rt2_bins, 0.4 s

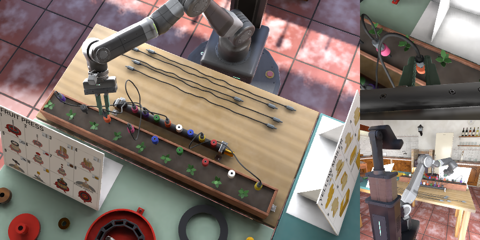R 666 -319 166, 65 30 -70, 43 -90 0, 14. Base. Camera 1107 189 1519, -34 -16 -92, -36 93 -3

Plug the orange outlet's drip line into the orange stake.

0 128 128 113 129 127 128 254 128 128 128
